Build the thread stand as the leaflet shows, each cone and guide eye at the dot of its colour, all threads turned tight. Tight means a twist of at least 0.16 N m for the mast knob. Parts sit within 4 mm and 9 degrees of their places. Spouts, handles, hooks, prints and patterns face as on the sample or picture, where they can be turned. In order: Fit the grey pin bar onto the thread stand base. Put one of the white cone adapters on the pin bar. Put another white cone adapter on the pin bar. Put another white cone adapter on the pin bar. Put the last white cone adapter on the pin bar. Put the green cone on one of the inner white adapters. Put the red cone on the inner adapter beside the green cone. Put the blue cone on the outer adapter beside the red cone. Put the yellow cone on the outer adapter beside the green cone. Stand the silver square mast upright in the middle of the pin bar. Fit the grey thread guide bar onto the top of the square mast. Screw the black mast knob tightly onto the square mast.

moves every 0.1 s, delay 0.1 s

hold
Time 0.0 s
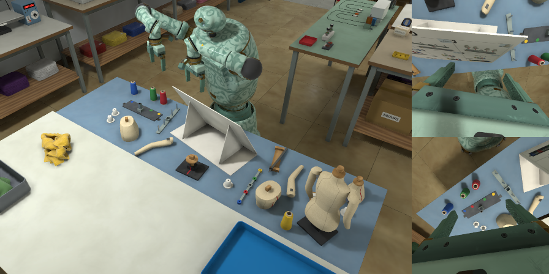C541 R438717642500600500558500419110e415669709 L491715587501600501441500581110e552669549

Le502496502
hold
Re501497500 Le501495501
R501500500e501495501 Le501494500
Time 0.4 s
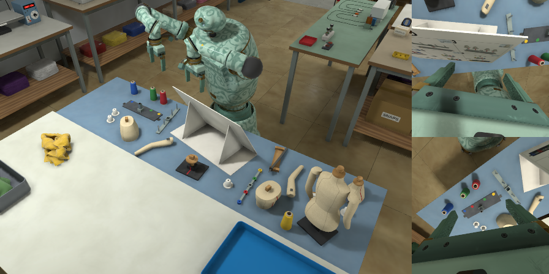C541 R438717642500600500558500419110e415668709 L491715587501600501441500581110e553668549

R501500501e501494501 L501500501e501494500
Re501494501 Le501494500
R500501500e502492501 L500501500e501493500
Re503490501 Le501492500
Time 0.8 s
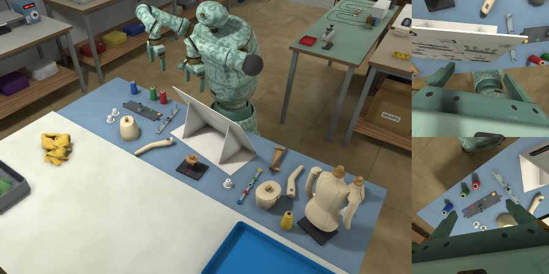C541 R438718642500600500558500419110e416666710 L491715587501600501441500581110e553665550

Re503490501 Le501491500
Re503490501 Le501490501
Re503491501 Le501491501
Re502492501 Le501492501
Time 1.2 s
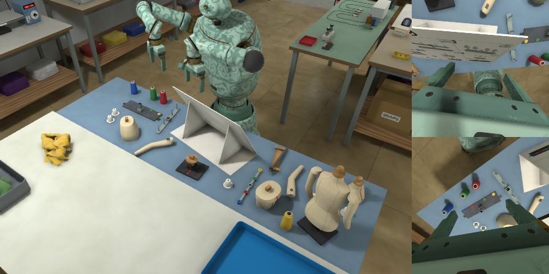C541 R439718642500600500558500419110e417660710 L491715587501600501441500581110e553660550

Re503491501 Le501492501
Re503491501 Le501492501
Re503492501 Le501492501
Re503492501 Le501492501
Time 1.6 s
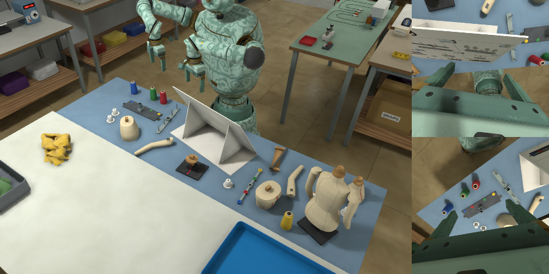C541 R438718642500600500558500419110e418657710 L491715587501600501441500581110e554657550

Re503491501 Le501491501
R501499500e504489500 Le501489502
Re504489500 L501499500e501490502
Re503491500 Le501492501
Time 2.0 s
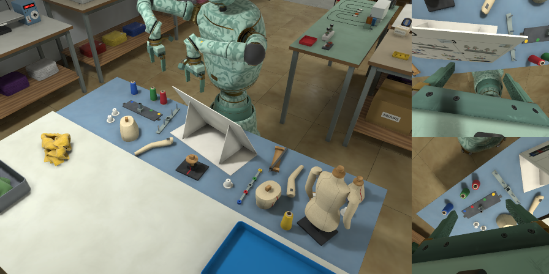C541 R439717642500600500558500419110e420653710 L491715587501600501441500581110e554653551

R500499501e502493501 Le500494501
Re502495501 Le500496502
hold
hold
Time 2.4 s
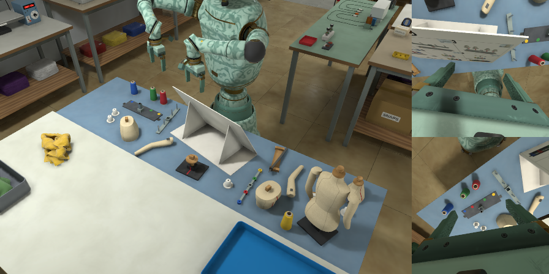C541 R438717642500600500558500419110e421650710 L491715587501600501441500581110e554651552

hold
hold
hold
L501498501
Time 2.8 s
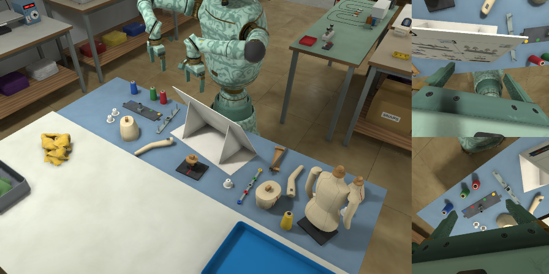C541 R438718642500600500558500419110e421650710 L491715587501600501441500581110e554651552

R502499500499500499500
R505500498498500498500
R511501496498501495500e500501499
R517502494497502492500e499504500
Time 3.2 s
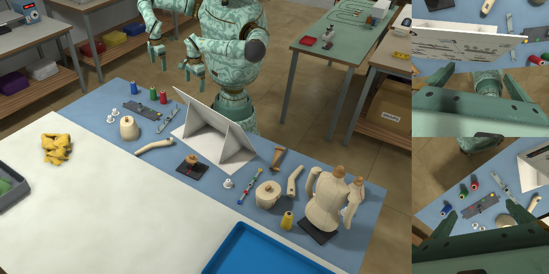C541 R441718641504600498557496418110e421651710 L491715587501600501441500581110e554650552

R523502492495503489500e497508504
R528502491493504485500e497510504
R532499488492505482500e497512504
R537495486491507479500e496516506
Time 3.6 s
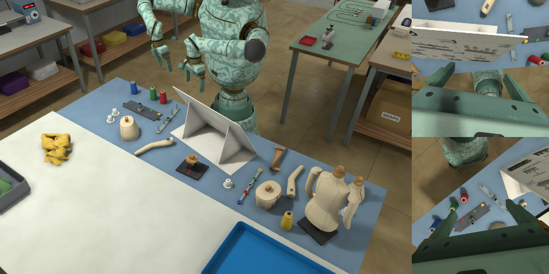C541 R452719637524596488550477416110e420655711 L491715587501600501441500581110e554650552

R541490484491510476500e496518506
R542484483491512473500e496520507
R541478481491514469500e496522509 L500499500
R538470479492517466500e497523509
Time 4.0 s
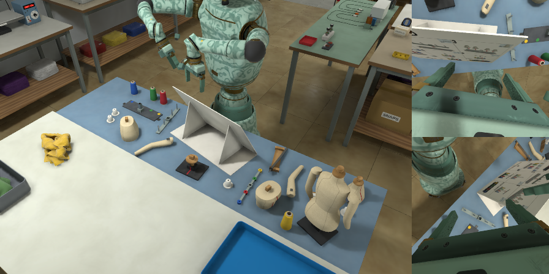C541 R470713629555577469520451415110e418663714 L491715587501600501441500581110e554650552

R532463477493520463500e498524510
R523457476495523461500e498526512
R511453476497525458500e499528513
R497452475500527456500e500528514
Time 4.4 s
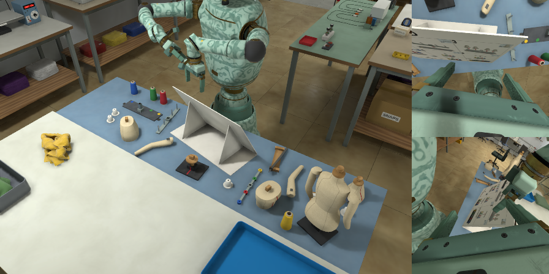C541 R480698620572542445470447420110e417670717 L491715587501600501441500581110e554650552

R482454476503529454500e502528515
R469460478506530451500e503529515
R456469481509530448500
R447479485512530445500
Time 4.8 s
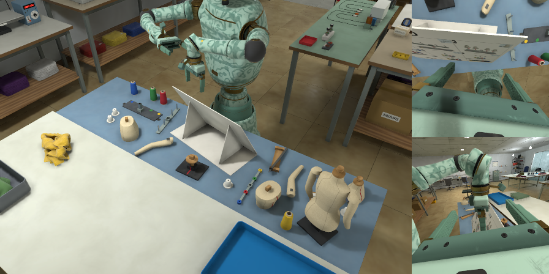C541 R471679610555499417417494445110e418681723 L491715587501600501441500581110e554650552

R441489491514529442500
R439501498514527439500
R440512504513526437500
R443522511512526437500
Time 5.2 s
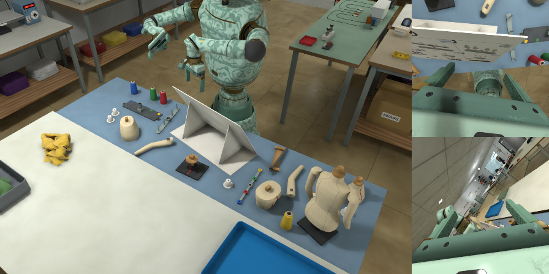C541 R442678607502491400443582492110e422695730 L491715587501600501441500581110e554650552

R450531517510525438500
R459537523508525441500
R467540528508525444500
R475543532508525447500
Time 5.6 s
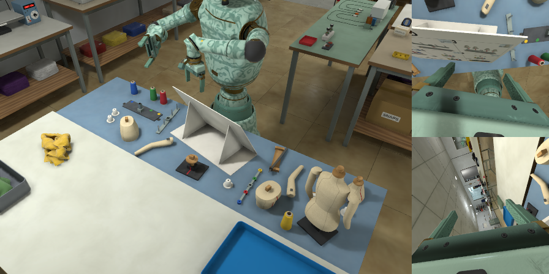C541 R423693617468519407530595509110e426705734 L491715587501600501441500581110e554650552

R482544535507526452500e511517510
R489543538507526456500e512518509
R494541540508525460500e512516509
R499537541508524465500e512514509
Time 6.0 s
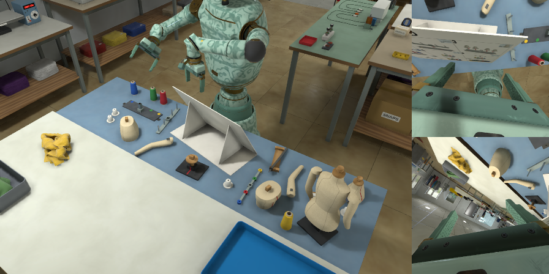C541 R418709631460548422580560497110e430711738 L491715587501600501441500581110e554650552

R502533541508524469500e511513509
R504529540508523473500e511511508
R505525538508521477500e510510508
R506521535508519480500e509508508
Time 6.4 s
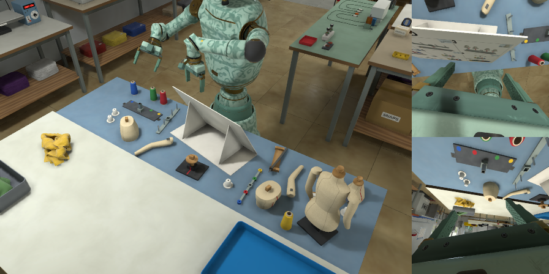C541 R419724650465575444593519467110e437718744 L491715587501600501441500581110e554650552

R506517532507517484500e508507507
R506514529507515487500e508506507
R505512526506513489500e507505506
R504508522505511492500e506504505
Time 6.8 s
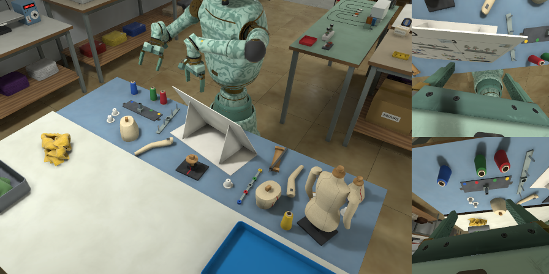C541 R422731663471586459585504448110e440720747 L491715587501600501441500581110e554650552

R503506518504510494500e505504504
R503505514503508495500e503502503
R502504511503505496500e502501502
R501502507502503498500e501501501
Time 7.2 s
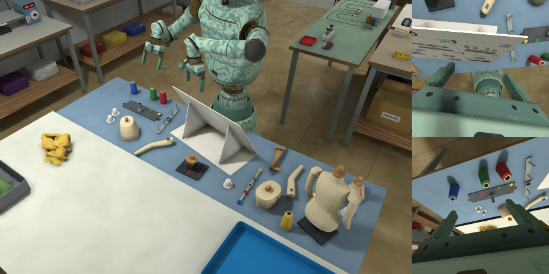C541 R423733669473590466579500439110e442722749 L491715587501600501441500581110e554650552

hold
hold
R501500499
R504503492501499499500
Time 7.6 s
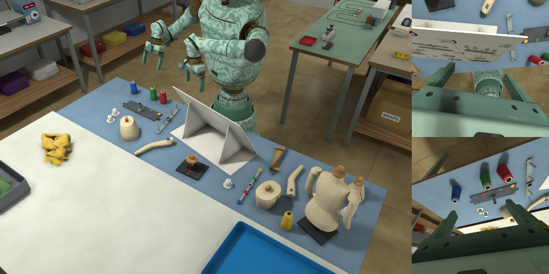C541 R423733670473591467578500437110e442722749 L491715587501600501441500581110e554650552

R507507483503498498460
R511511472505497498460e494505468
R516514464505496497460e496508458
R518516461506495497472e499507455
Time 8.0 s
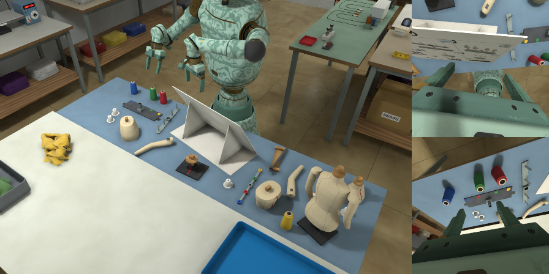C541 R427738661477593471580501440061e440723741 L491715587501600501441500581110e554650552

R518517460506495497500e501506454
R519516459506495497500e505505454
R519517459506496496500e508504454
R519517459506496496500e511502455
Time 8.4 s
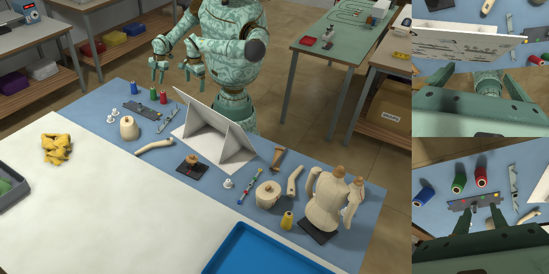C541 R435746640485597480584502446043e442726715 L491715587501600501441500581110e554650552

R519517459506495496500e514501456
R518516459505495496500e517500456
R519517459505495496500
R519517459506495497500
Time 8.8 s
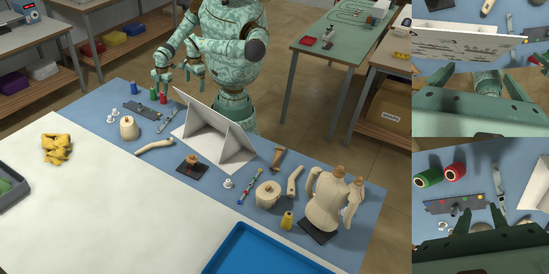C541 R442753624491599488588502452043e446726700 L491715587501600501441500581110e554650552

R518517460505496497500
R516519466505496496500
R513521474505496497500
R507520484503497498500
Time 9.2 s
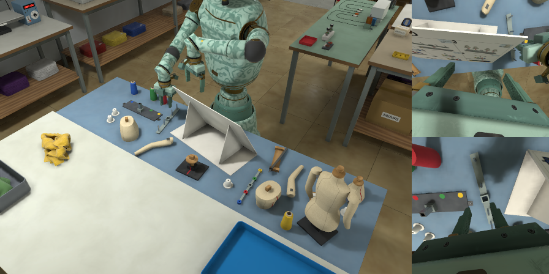C541 R449762608497600498591502458043e454721682 L491715587501600501441500581110e554650552

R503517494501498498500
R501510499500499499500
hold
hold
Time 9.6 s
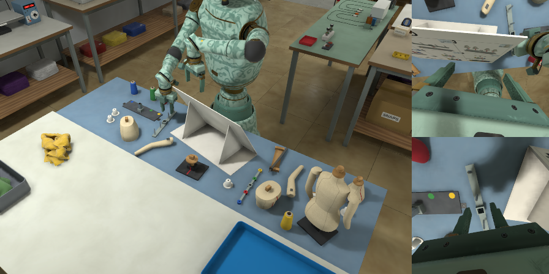C541 R450768605499600500592501460043e458719676 L491715587501600501441500581110e554650552

hold
R500498510500494500500
R501496520500487500500
R502496525500484500500
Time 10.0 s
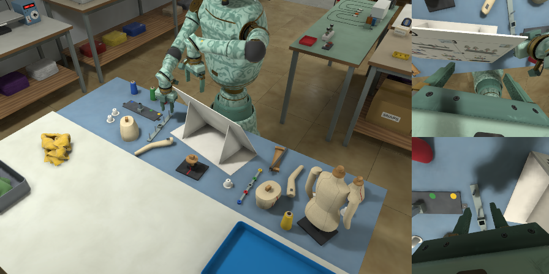C541 R450767609499600500595501469043e456722681 L491715587501600501441500581110e554650552

R503496526500483500500
R503496527500482500500
R503496527501482500500
R503496527501482499500
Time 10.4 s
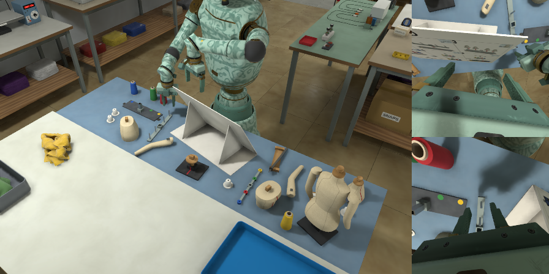C541 R451766619498600499600502492043e453726689 L491715587501600501441500581110e554650552

R503496527501482499500
R502496528501482500500
R502496527500483500500
R503496524500485500500e486496521
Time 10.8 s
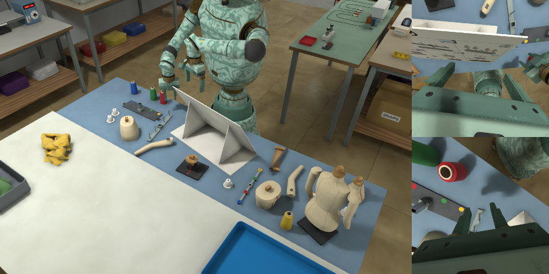C541 R453764631499600499598501519043e449728699 L491715587501600501441500581110e554650552

R502497520501487500500e487494517
R501498512501492500500e493497509
hold
hold
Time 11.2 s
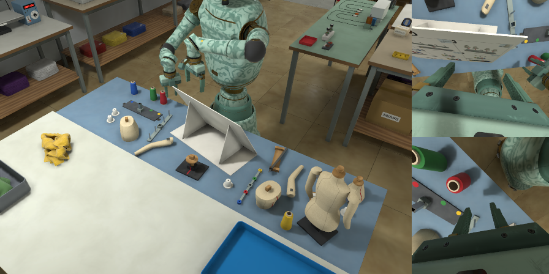C541 R454763638499600500594501534043e445727707 L491715587501600501441500581110e554650552

hold
B500501500
B504509504
B509521510
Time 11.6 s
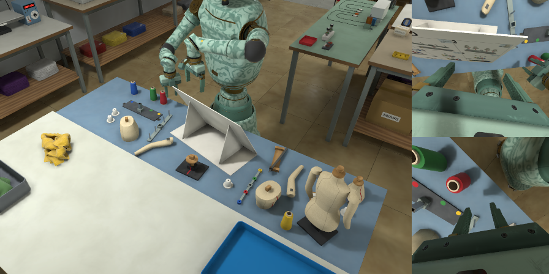C541 R454763637499600500594501534043e445727704 L492714586501600500441500581110e555650550

B514532515
B515536516
B513531514
B508519508
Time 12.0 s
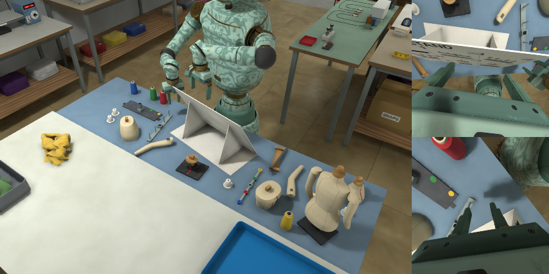C541 R460763616499600500592501538043e448727685 L501715567500600501437499578110e565650536

hold
hold
hold
hold
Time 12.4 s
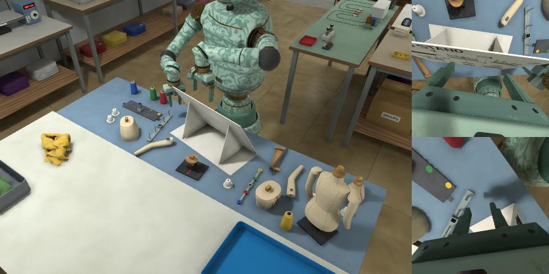C541 R461763615499600500592501539043e448727683 L501715566501600501437500578110e566650534

hold
R494499492500494500500
R487499484500488500500
R483499478500484500500
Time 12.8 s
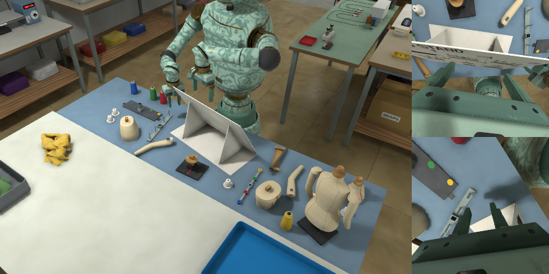C541 R459763612499600500590501544043e449726682 L501715566501600501437500578110e566650534

R482498476500482500500
R480498475500482500500
R480498475499482500500e508493477
R481498475499482501500e507492477
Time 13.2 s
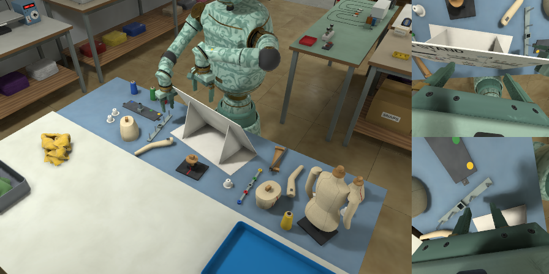C541 R449762600500600500572500569043e451723670 L501715566501600501437500578110e566650534

R482499476500482501500
R483502478500481501500
R486507482499482500500
R490512489499484500500
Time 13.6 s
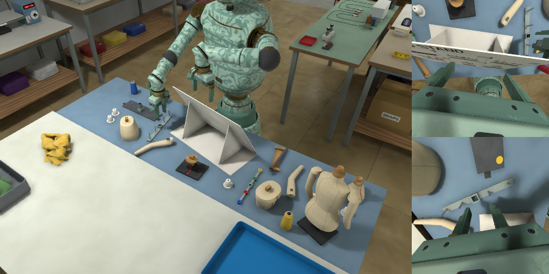C541 R442763592499600501553500585043e453719663 L501715566501600501437500578110e566650534

R495514495499487501500
R498510499499493501500
hold
hold
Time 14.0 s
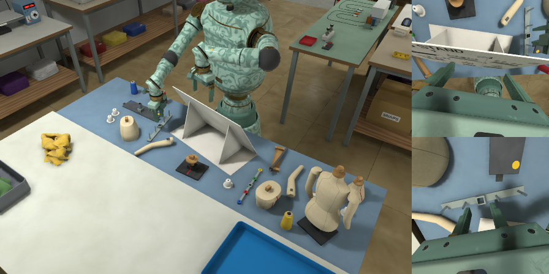C541 R440768590499600500540500592043e453718660 L501715566501600501437500578110e566650534

hold
hold
hold
R501499501
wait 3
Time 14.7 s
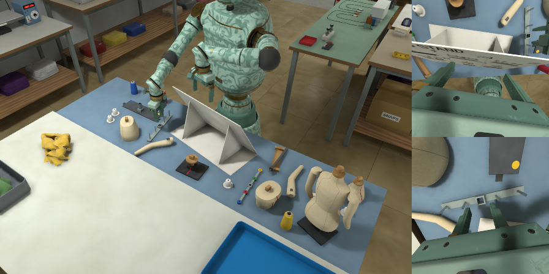C541 R440768590499600500540501592043e453718661 L501715566501600501437500578110e566650534

R500509501
R499519501
R500524500
R500524500
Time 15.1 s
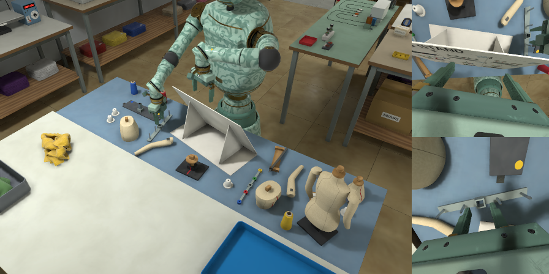C541 R440773590499600500540500592043e454719661 L501715566501600501437500578110e566650534

R500520501
R500514501
R500507500
hold
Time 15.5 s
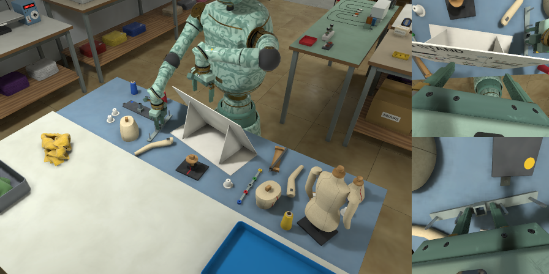C541 R440781590499600500540500592043e456720660 L501715566501600501437500578110e566650534

hold
R500499501500500500460
R500499501500500500460
R501499500500500500463
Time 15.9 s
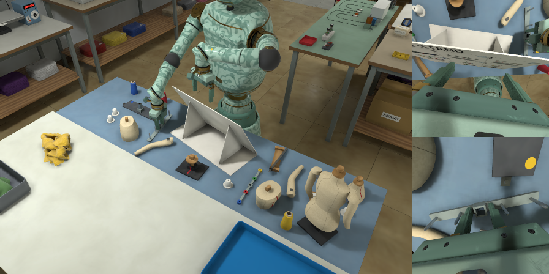C541 R440781590499600500540500592025e456720660 L501715566501600501437500578110e566650534

hold
hold
hold
R500489501500497500500
R500478501500494500500
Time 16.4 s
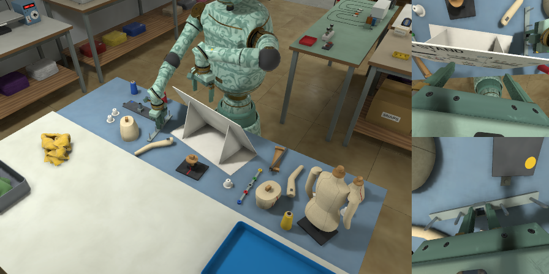C541 R440780590499600500538500592025e456720660 L501715566501600501437500578110e566650534

R500470500500489500500
R500467501500484500500
R497469504500482500500
R493475507500482500500
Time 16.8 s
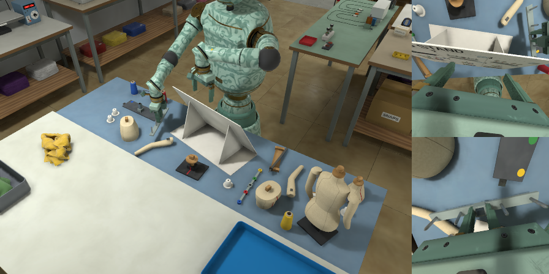C541 R440767591499600500518500598025e452718662 L501715566501600501437500578110e566650534

R489482513500482500500
R485488518500482500500
R481493522500483500500
R479495524500483500500
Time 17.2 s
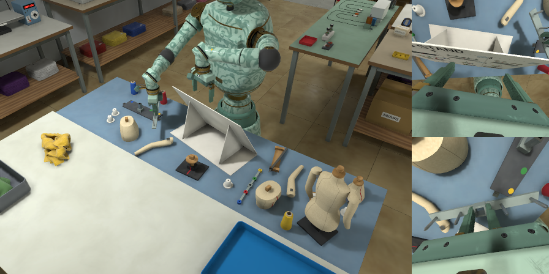C541 R435762597499600500494500600025e448717666 L501715566501600501437500578110e566650534

R479496525501482500500
R479497525501482500500
R479497524500483500500
R479496524500483500500
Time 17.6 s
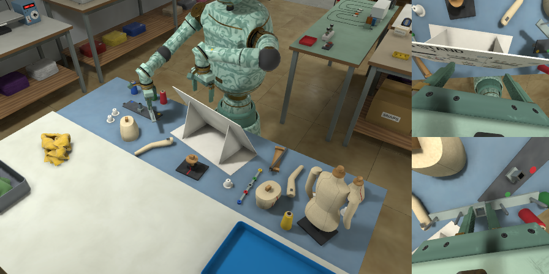C541 R425761608499600500467500594025e442718676 L501715566501600501437500578110e566650534

R479496525500483500500
R480497525500482500500
R479496525500482500500
R479497524500483500500
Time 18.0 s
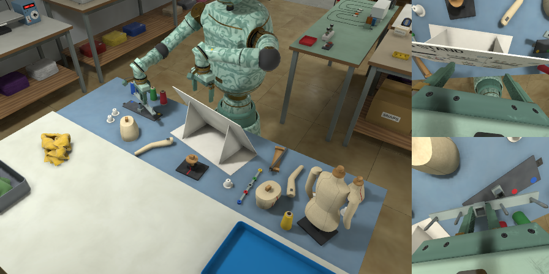C541 R416760619499600500442500582025e438717685 L501715566501600501437500578110e566650534

R482501521500483500500e499503515
R486506517501483500500
R492511511501485501500
R496513505500489501500
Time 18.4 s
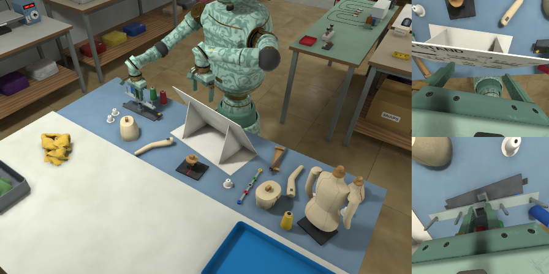C541 R409761627499600500423499564025e437718692 L501715566501600501437500578110e566650534

R500509502500494500500
hold
hold
hold
R500502500
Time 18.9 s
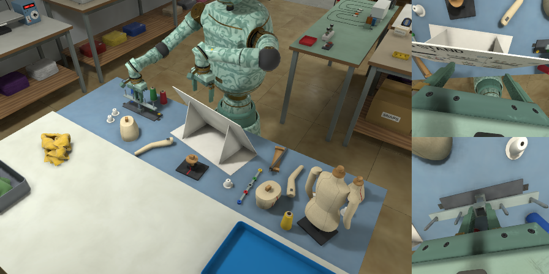C541 R408765628499600500418499558025e438719693 L501715566501600501437500578110e566650534

R499505500
R499504500
R500501500499499500500
R501500500
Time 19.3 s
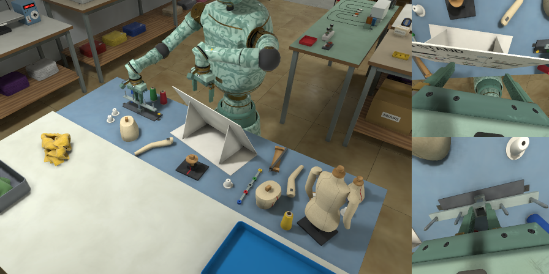C541 R408767628499600501418499558025e439720692 L501715566501600501437500578110e566650534

R502500500500500500500
hold
R501501501
R500501502
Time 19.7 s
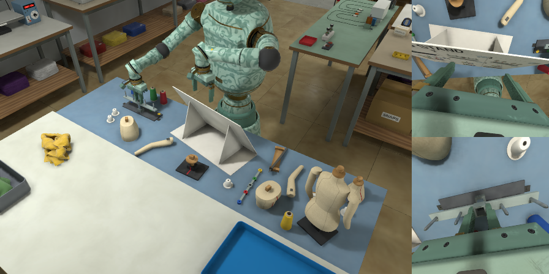C541 R408767628499600500418499557025e439720693 L501715566501600501437500578110e566650534

hold
R500502501
R500503501
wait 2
R500499501
R500495501
